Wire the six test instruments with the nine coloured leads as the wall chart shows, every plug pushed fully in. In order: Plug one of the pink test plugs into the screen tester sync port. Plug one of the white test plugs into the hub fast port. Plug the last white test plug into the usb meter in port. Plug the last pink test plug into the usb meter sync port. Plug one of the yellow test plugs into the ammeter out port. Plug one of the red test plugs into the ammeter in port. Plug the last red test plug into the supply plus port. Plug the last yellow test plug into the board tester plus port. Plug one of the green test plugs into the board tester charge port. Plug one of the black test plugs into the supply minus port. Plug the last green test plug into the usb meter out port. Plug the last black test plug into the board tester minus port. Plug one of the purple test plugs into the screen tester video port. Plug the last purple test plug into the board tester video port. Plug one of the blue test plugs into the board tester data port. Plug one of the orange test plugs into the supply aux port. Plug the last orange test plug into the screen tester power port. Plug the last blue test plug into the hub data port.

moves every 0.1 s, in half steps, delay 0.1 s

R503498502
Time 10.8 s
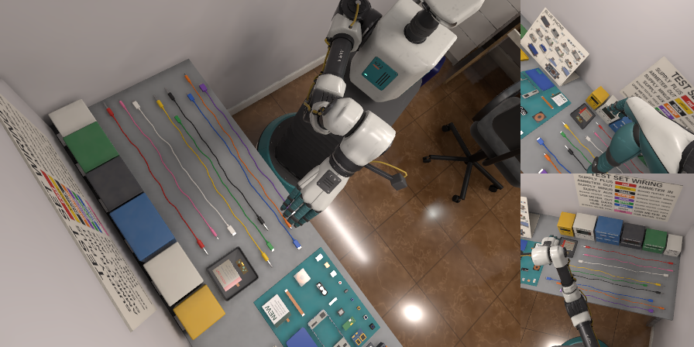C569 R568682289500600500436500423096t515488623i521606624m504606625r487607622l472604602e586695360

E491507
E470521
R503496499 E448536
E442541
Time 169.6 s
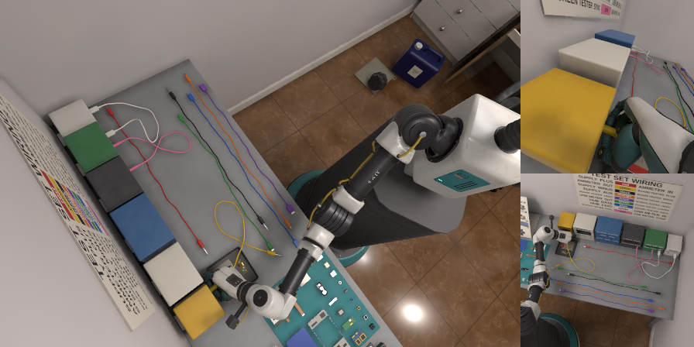C569 R517775239466591475440500580008t517530606i519562608m507545563r490543555l478542551e602728292

Ri499502500m500499507r500499504l500499503
Rm500498507r500498507l501498506
Rt500499501m500500506l500499503
R511484509m500500505r500500504
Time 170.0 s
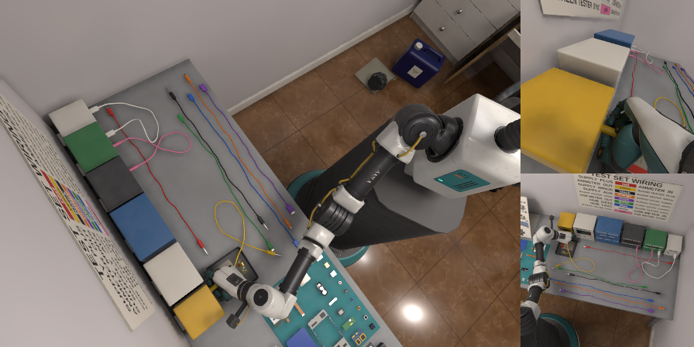C569 R518775239466591475440500580008t517530606i518564608m507543569r490542560l478541554e602729292

R523466527m500500502r500500502l500500502
R527458549500494500500m500500502r500500502
R518464567500484500500
R504476570500472500500t500498500i500503500r500500501l501500501
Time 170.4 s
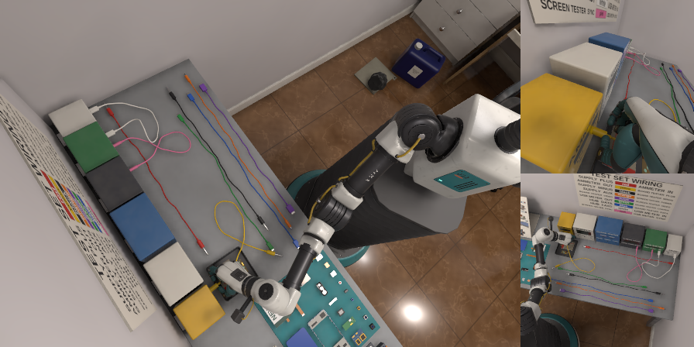C569 R521771244467591474439500579009t517529606i518564608m507543573r490541564l478540557e604735298

R488488557500466500500r500499501l501500501
R478494543500462500500t500498500
R473496537500460500500r500499501l500499501
R473496537499460502500
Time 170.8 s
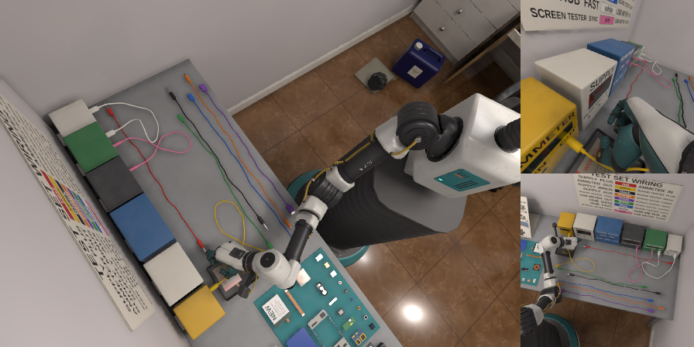C569 R519768256473591468423500564013t517527606i518567608m507543574r490540565l479540559e601742316

R473494537499460502500
R474496538500462500500
R473496537500462500500
R474500538500460500500
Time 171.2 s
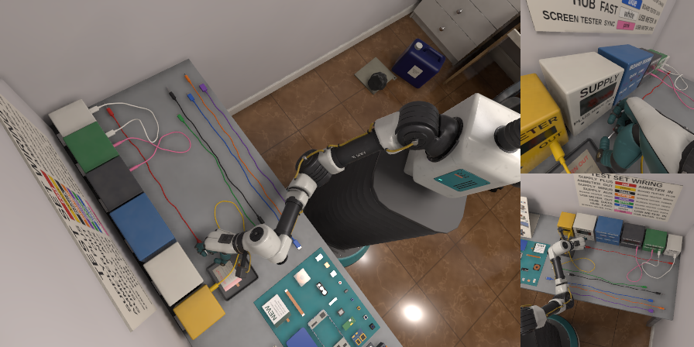C569 R514768263483591461409500541013t517527607i518567608m507543574r490540566l478539559e594742334

R476502539500460500500
R477510542500460500500
R479520546500460500500
R481528547500462500500
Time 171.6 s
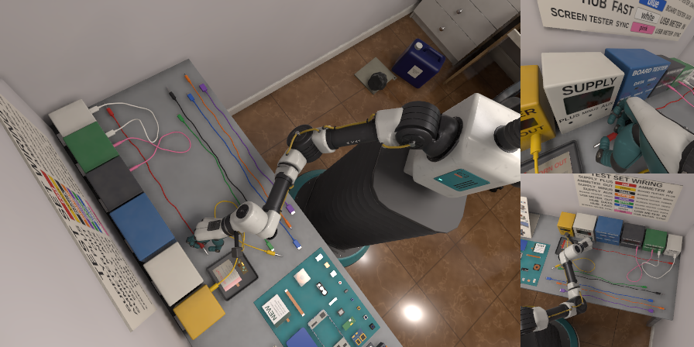C569 R509770270494591459401500515013t517527607i518567608m507543574r490540566l478539559e585734352

R484532545498466499500
R489524534497476501500
R497510519499488502500
R501500506
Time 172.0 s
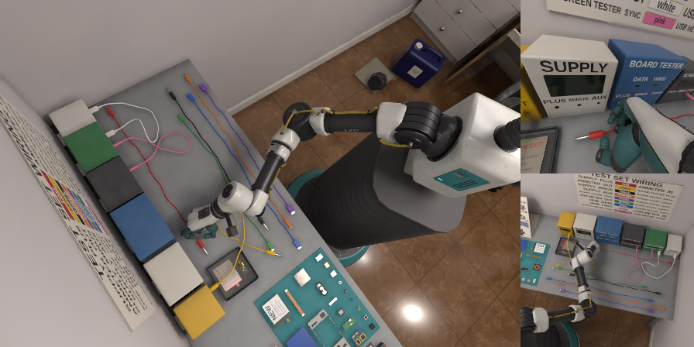C569 R506776279504591458400500492013t517527607i518567608m507543574r490540566l478539559e580725365

hold
hold
R502504489500496500500t500499500
R503512481500492500500
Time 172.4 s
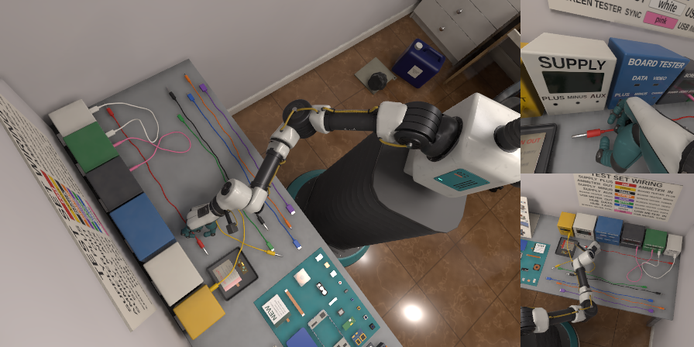C569 R506777279504591458401500490013t517527607i518567608m507543574r490540566l478539559e580725365

R503514473500490500500
R503514473500490500500
R504518483
R504522493
